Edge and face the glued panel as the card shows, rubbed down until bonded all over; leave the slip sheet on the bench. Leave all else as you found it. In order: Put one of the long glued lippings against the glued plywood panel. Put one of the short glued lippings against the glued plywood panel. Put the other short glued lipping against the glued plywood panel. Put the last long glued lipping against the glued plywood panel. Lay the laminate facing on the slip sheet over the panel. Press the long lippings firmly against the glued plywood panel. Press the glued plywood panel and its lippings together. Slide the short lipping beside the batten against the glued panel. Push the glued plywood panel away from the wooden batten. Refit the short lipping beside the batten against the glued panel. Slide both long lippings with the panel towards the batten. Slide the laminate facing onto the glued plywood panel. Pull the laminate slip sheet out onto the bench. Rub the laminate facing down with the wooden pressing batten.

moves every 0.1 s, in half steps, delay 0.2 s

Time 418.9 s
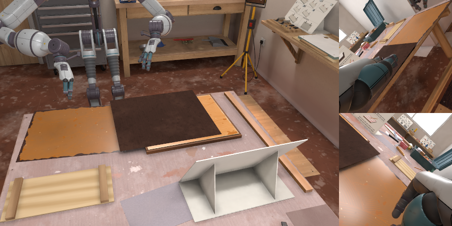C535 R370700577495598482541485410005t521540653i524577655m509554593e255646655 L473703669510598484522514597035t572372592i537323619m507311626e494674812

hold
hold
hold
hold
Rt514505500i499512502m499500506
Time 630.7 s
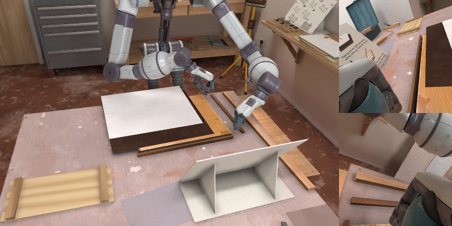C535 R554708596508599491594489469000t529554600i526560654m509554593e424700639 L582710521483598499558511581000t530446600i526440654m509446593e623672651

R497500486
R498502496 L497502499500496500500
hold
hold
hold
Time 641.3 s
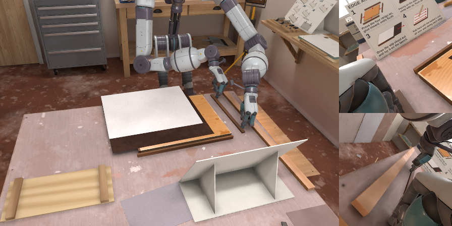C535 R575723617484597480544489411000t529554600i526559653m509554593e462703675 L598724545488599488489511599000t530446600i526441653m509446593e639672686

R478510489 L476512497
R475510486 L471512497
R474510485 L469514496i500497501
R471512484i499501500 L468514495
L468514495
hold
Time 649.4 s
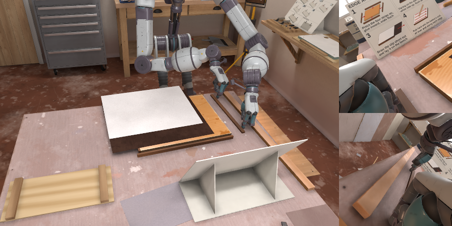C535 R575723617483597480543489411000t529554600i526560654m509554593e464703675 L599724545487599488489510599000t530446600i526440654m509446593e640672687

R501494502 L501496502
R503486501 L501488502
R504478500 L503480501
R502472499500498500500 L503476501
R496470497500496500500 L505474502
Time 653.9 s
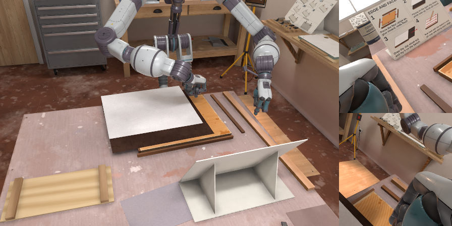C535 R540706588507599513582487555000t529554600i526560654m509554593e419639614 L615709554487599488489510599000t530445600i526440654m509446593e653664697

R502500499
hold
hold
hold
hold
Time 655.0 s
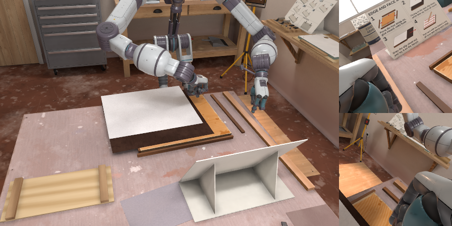C535 R545707589505599515573486567000t529554600i526560654m509554593e431634607 L611710563489598485487513598000t530445600i526440654m509446593e656666707

R556504507503450505500e622498474 L458508600493494499500e506518588
R556504507503450505500e626494481 L456506600493494499500e500516586
R555506509503452505500 L456508600492494498500e496514586
R550506509500458504500 L457506598492494498500
R546508514502466504500 L455508599493494499500
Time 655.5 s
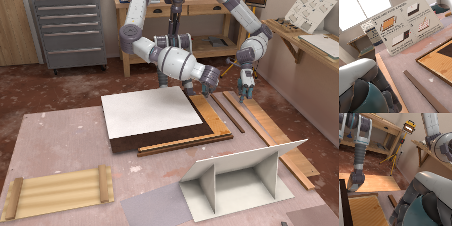C535 R559708591494598518537485592000t529554600i526560654m509554593e463634601 L599711590491597477482521596000t530445600i526440654m509446593e657671731

R539512518504476503500 L456508600493494499500
R534514521503484501500 L457508598493496499500
R533516523503486501500 L458508591495496498500e481508578
R533514523504488500500 L459510572496496497500e477512560
R532514522504490500500 L463512549496496497500e473516539
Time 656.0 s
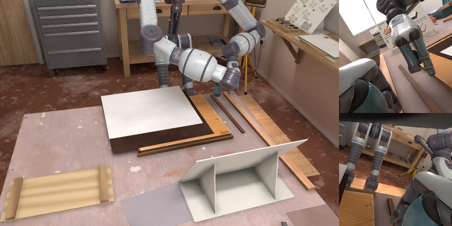C535 R570711595489598519513483598000t529554600i526560654m509554593e482635603 L588713616493595469477529593000t530445600i526440654m509446593e652674755

R532514522504490500500 L465516523
R533516523504488500500 L465516503
R529516521504488500500 L470516495
R526514520504490500500e543502513 L473514496
R519510515503494501500 L478510498
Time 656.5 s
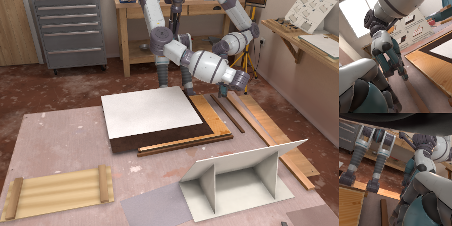C535 R578715602487597522503478598000t529554600i526560654m509554593e495638607 L578716625495594467475531592000t530445600i526440654m509446593e644680760

R514504509502496499500 L487504498
L495502498
R501500502
hold
hold
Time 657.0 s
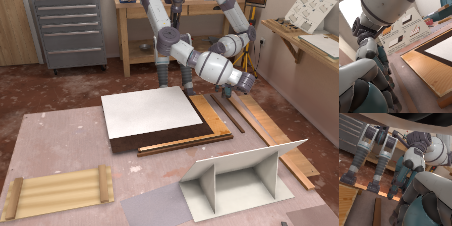C535 R582717604486596524498476597000t529554600i526560654m509554593e499639609 L574718624495594467475531592000t530445600i526440654m509446593e641682759

R500504500 L500504500
R499510498 L499510498
R499516498 L497514499
R496518497 L497516499
R496518497 L498518496
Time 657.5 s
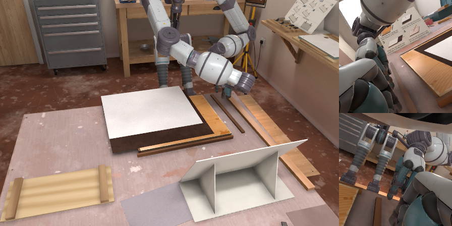C535 R582718604486596524498476597000t529554600i526560654m509554593e500640609 L574719624495594467476531592000t530445600i526440654m509446593e640683759

R498518496 L498518496
R499514498 L499514498
R497512499 L500510500
L500506500
hold
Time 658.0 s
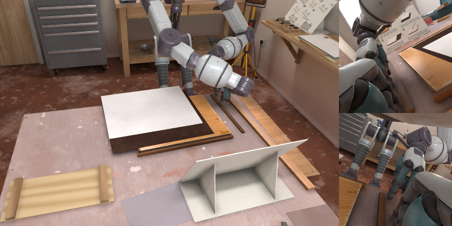C535 R581722604486596524498476597000t529554600i526560654m509554593e501641610 L574724623495594467476531592000t530445600i526440654m509446593e639684760

hold
hold
R500502500 L500502500
L500504500
R500504500
L500504500
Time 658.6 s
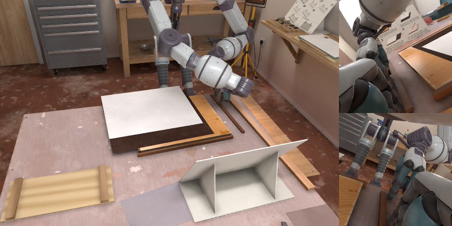C535 R581723604486596524498476597000t529554600i526560654m509554593e501642611 L574724623495594467476531592000t530445600i526440654m509446593e639684760

R499504498 L500504500
L498504501
R498504501 L497504499
L497506499
hold
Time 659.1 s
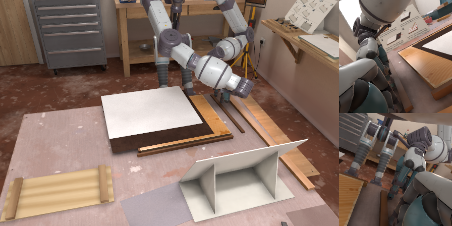C535 R581724604486596524498476597000t529554600i526560654m509554593e502642611 L574725623495594467475531592000t530445600i526440654m509446593e638684760

R501500497 L500506500
hold
hold
R500502500
L497506499
R500504500 Li500501500
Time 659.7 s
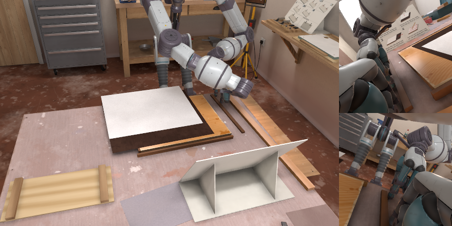C535 R581724603486596524498476597000t529554600i526560654m509554593e502642611 L574725623495594467476531592000t530445600i526440654m509446593e638684760

R502504499
R502506499 L496506497
Le504500495
hold
hold
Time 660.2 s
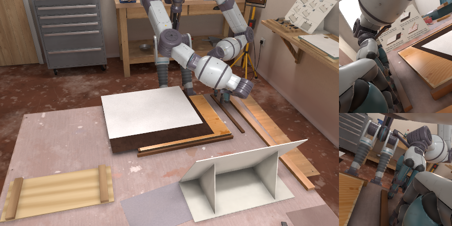C535 R581725604486596524498476597000t529554600i526560654m509554593e502642611 L573725623495594467475531592000t530446600i526440654m509446593e638685760

R497508499 L496506497
R495508498i499499500 L494506497i500502499
R492508498 L494506497
R489508497 L493506495
R489510497i500497499 L491506496i500501500
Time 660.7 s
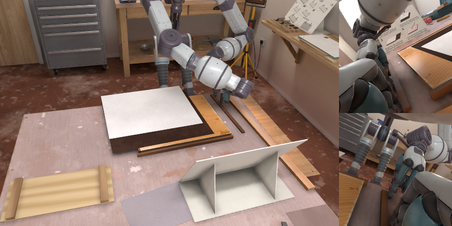C535 R581725604486596524498476597000t529554600i526560654m509554593e501643611 L573725623495594467475531592000t530446600i526440654m509446593e638685759

R489510497 L489506497
R486510496 L486506496
R484510495 L486506494
Re496496497
R486510496499498503500
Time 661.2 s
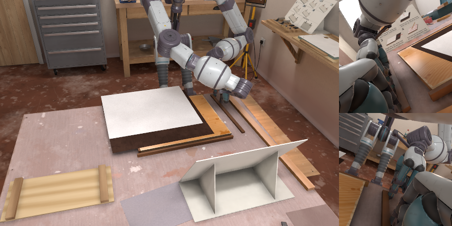C535 R580725603487596524498476597000t529554600i526561654m509554593e500643611 L572725623496594467475531592000t530446600i526440654m509446593e637686759

Ri500496499
hold
Ri500495498
R481510494 L483506493
R478510493 L481506494
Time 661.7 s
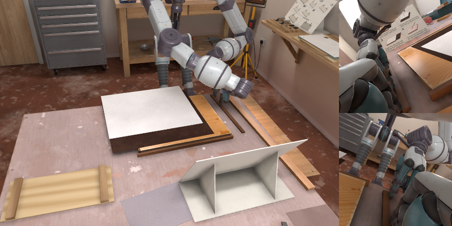C535 R580725604486596524497476597000t529554600i526560654m509554593e501642611 L572725623496594467475531592000t530446600i526440654m509446593e637686759

R476510493i500496499 L478506493
R473510492 L478506493i500502499
R470512491 L476506493
R468512492i501494498 L474506494
R467512493 L471506493i501500500
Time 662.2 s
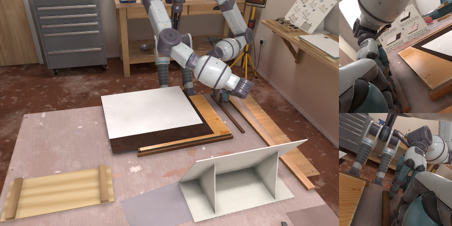C535 R580725603486596524497476597000t529554600i525562654m509554593e500642610 L572725623496594467475531592000t529446600i526441653m509446593e636686759

R464512492i501492497 Li500499500
L471506493
R463512490i501492497
hold
hold
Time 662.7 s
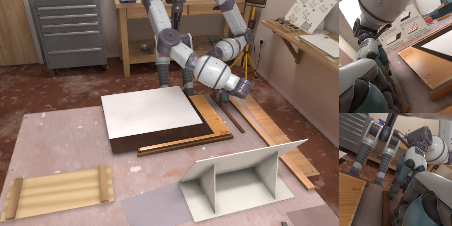C535 R580725603487596524497476597000t529554600i525562654m509554593e499642610 L572725623496594467475531592000t529446600i526441653m509446593e636686759

L468506492i500498501
Ri501491497 L466506491
Ri502490497 L464506492
R460514489 L463506490i500499500
Ri502489496 L462506488
Ri502489496 L460506489
R460512489i502488496 L459506490
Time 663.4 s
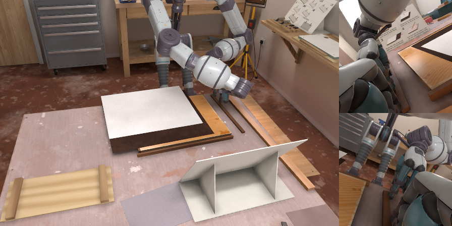C535 R580725604487596524497476597000t529554600i525562654m509554593e498642610 L572725623497594467475531592000t530446600i526440654m509446593e635687759

R459512488 L458506489
R459512488i502488495 Li500498500
hold
Ri502489496
Ri502488496
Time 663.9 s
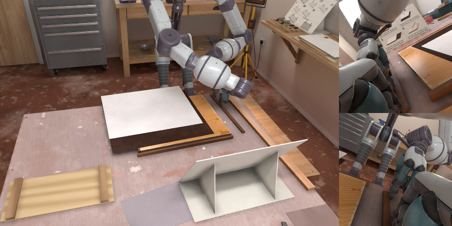C535 R580725604487596523497476597000t529554600i526560654m509554593e498642610 L572725623497594467475531592000t529446600i526440654m509446593e635687758

hold
Li500497501
hold
Ri502487495 L458506489
R457512487i502486495 L456506490i500498500
L455504488i500499500
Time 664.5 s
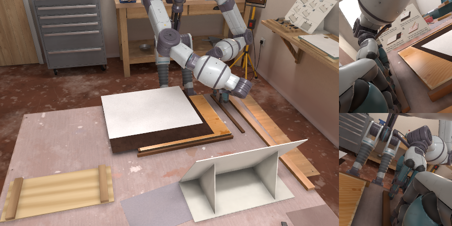C535 R580725604487596524497476597000t529554600i525561654m509554593e498642610 L572725623497594467475531592000t530446600i526440654m509446593e634687759

R456512485 Li500499500
R453512484 L455504488i500498500
hold
R453510484 L453502489i500497500
R450510483
Li500496501
hold
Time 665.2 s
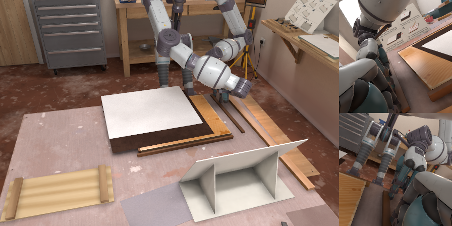C535 R580725604487596523497476597000t529554600i525561654m509554593e498642610 L572725623497594467474531592000t530446600i526440654m509446593e634688758

hold
Ri503486494 Li500495501
L453500489
hold
R450508483i502487495 Li500495501
Ri502487495 L454498486
Li500494501
R450506483 L453496489
Ri503486494
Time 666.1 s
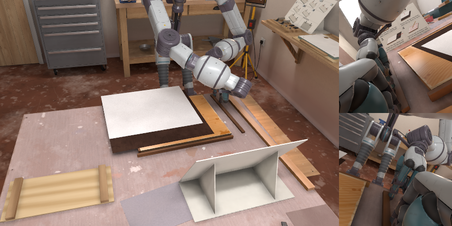C535 R580725604487596523497476597000t529554600i526561654m509554593e497642610 L572725623497594467474531592000t530446600i526439654m509446593e634688758

L452494487
R450504483i503485494
R449504482 Li499494501
L454492486i499493501
Ri502485493
Ri502484493
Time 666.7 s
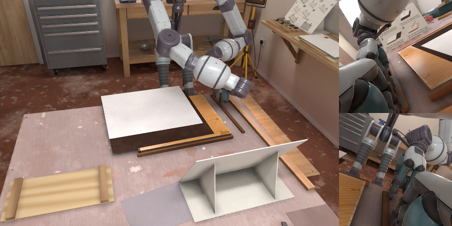C535 R580725604487596524497476597000t529554600i527561654m509554593e497642609 L572725623497595468474530592000t530446600i526439654m509446593e634688758

R448504483 L453492489
Ri498498499 Li500499500
Ri498502501 Li500502500
Ri497506503
Ri497508503 Li500501500
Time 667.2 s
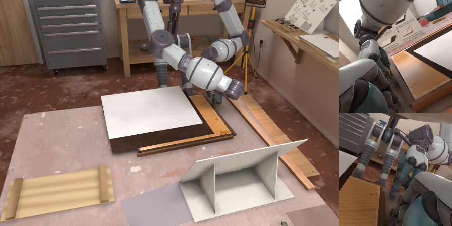C535 R570725600486596524498476597000t529554600i528549649m509554593e492642608 L563724620496594467476531592000t530446600i526438654m509446593e631689756

R498500501i497508503 Li500501500
R497500499 L495500498500500500500
R503494501i498503501 L499500498
R508490502i498501500
R510486502i499500500
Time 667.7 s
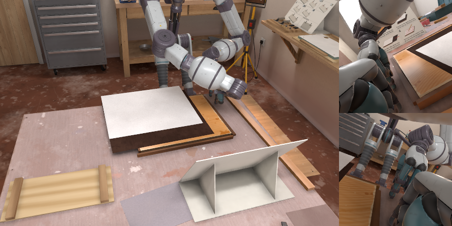C535 R573724601486596523498476597000t529554600i526560654m509554593e494642609 L565724621495594467476531592000t530445600i526440654m509446593e632689757

R506482499i500499500
R504474498e494484489 L498500501504500500500
R503466496500502500500 L498498501508500498500
R501464493500504500500 L498496501514500497500e506502469
R494462489503508501500 L499496503519500497500
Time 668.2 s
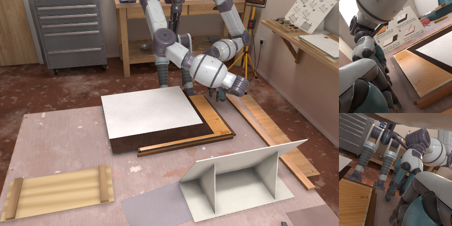C535 R574719601485596523498476597000t529554600i526560654m509554593e493639607 L565724621495595469475529592000t530445600i526440654m509446593e632690755

R480464479504518500500 L497496504517500498500
R465468469507530501500 L492498506512500498500
R450468461507540501500e415496484 L490498507
R443470458507546501500e400496487 L491500509
R442468454509548500500e396498492 L491500509
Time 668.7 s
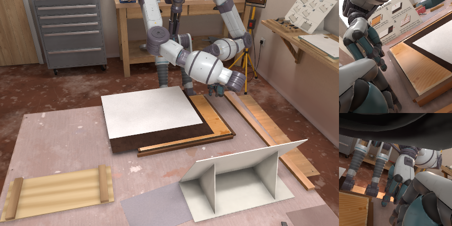C535 R570709596489595528515473595000t529554600i526560654m509554593e479636603 L564723623497598481476518595000t530445600i526440654m509446593e632691749

R443470458510550502500e395500499 L491502509
R444472459509550500500e395500504 L493502508
R447472465510548497500e395502511 L492500506
R454476477511548494500e394510518 L490502503
R463480490511548492500e392514528 L491502500
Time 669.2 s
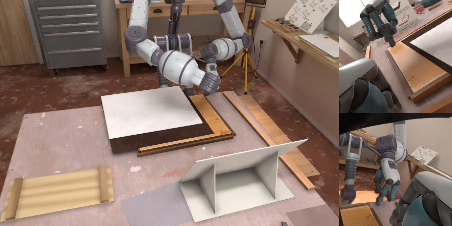C535 R555700585503593537555467577000t529554600i526560654m509554593e451636603 L562723625497598481476518595000t530445600i526440654m509446593e631691750

R469482501510548490500 L492502498
R474484507510548488500 L492504498
R476486510510546488500 L493504499
R476486510510542488500e409514546 L495502498
R481490508506532490500e431508537 L496500497
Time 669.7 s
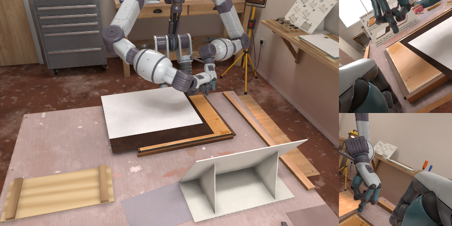C535 R547695584527588539579457543000t529554600i526560654m509554593e423640613 L560724625497598481476518595000t530445600i526440654m509446593e629692750

R489494506504520491500e457506525 L497500499
R497498504502510495500e481506515
L500502500
hold
hold
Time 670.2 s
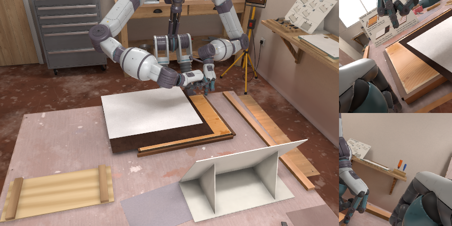C535 R545692585540584536583450524000t529554600i526560654m509554593e412641619 L559724625497598481476518595000t530445600i526440654m509446593e628693749

hold
L499500498
L497500495
L496500493
L499500494
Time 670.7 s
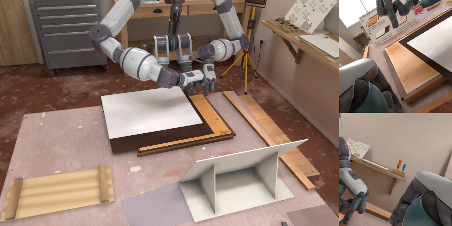C535 R545692585540584536583450524000t529554600i526560654m509554593e412641619 L559724624497598481476518595000t530445600i526440654m509446593e628693749

L499500494
L497500495
L497500495
L499500494
L498500492
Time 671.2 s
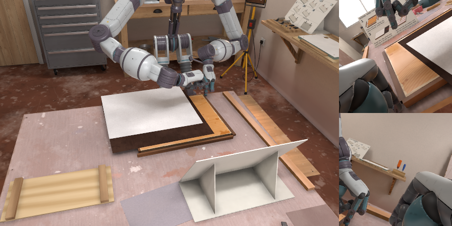C535 R545692585540584536583450524000t529554600i526560654m509554593e412641619 L558724623497598481476518595000t530445600i526440654m509446593e627694747

L498500492
L497500495
L500500500
hold
hold
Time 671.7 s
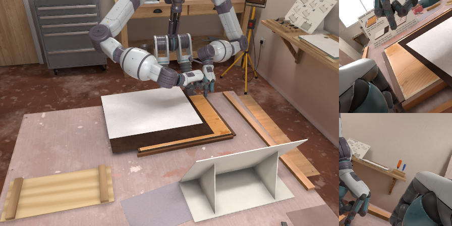C535 R545692585540584536583450524000t529554600i526560654m509554593e412641619 L558724622497598481476518595000t530446600i526440654m509446593e626694746

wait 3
L496500502
L497498504
L497498504i500501500
L497500504
L496500502
L496500500
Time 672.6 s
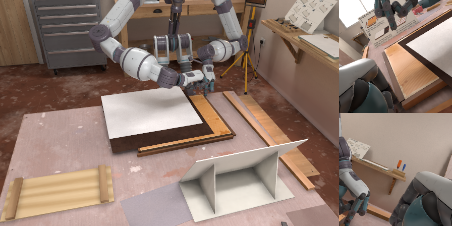C535 R545692585540584536583450524000t529554600i526560654m509554593e412641619 L557724622497598481476518595000t530445600i526440654m509446593e626694747

hold
L497500499i500501500
L497500499
hold
Li500501500
hold
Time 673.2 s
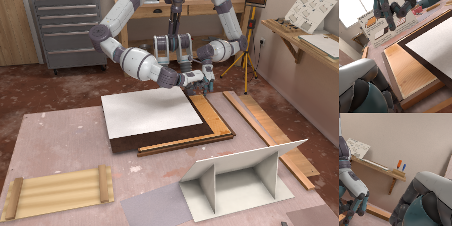C535 R545692585540584536583450524000t529554600i526560654m509554593e412641619 L557724622497598481476518595000t530445600i526440654m509446593e625695747

hold
L499500498
L500500496i500501500
L501500493i500501500
L501500493
L499500494
L499500494
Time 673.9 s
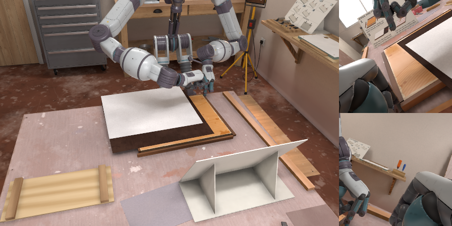C535 R545692585540584536583450524000t529554600i526560654m509554593e412641619 L557724621497598481476518595000t530445600i526441653m509446593e625695746

L501500493
L498500501
Li499496501
Li500498501
Li500499500
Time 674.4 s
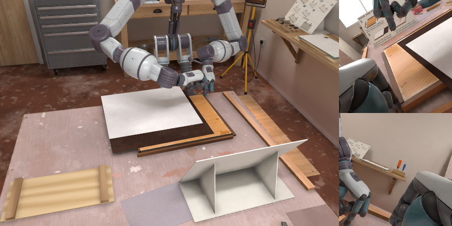C535 R545692585540584536583450524000t529554600i526560654m509554593e412641619 L557724621497598481476518595000t530445600i526442653m509446593e625695746

Li500501500
Li500499500
L499500498i500500501
L500500496i500497501
L501500493i499497501
hold
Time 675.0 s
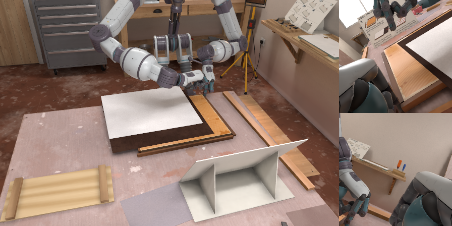C535 R545692585540584536583450524000t529554600i526560654m509554593e412641619 L557724621497598481476518595000t530446600i526443653m509446593e625695746

L501500493i499494502
L502500492500498500500
L502500490i499493502
L503500489i498492502
L503500489i498491503
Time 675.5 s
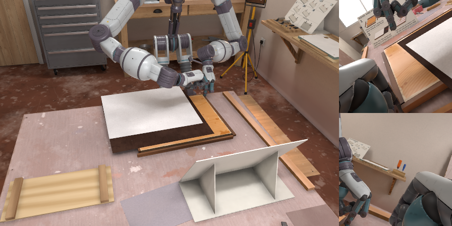C535 R545692585540584536583450524000t529554600i526560654m509554593e412641619 L557724620497598482476517595000t529446600i527445652m509446593e625695745

Li498492502
Li498491503
Li498487504
Li497485505
Li497484505
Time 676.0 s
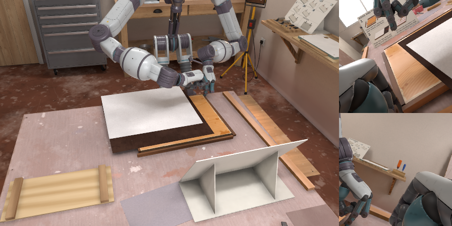C535 R545692585540584536583450524000t529554600i526560654m509554593e412641619 L558724620497598482476517595000t530446600i527447651m509446593e625695745

hold
R504504491 Li497485504
R515508481497502504500 L502502492i497484504
R529512464494502510500 L502500495i497483504
R546518446490504515500 L502500495
